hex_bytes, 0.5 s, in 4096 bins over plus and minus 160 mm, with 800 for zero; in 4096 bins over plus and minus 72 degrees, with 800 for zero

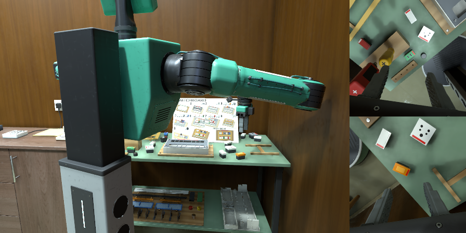R 346 302 1169, -1 100 -1, 59 1 81, 52. L -225 186 1317, 0 100 -1, 49 -1 -87, 62. Base. Camera 459, 0 20 98, 100 2 0

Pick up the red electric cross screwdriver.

8067FE7FE80080080086447E3F17D1801805B896FB800800800
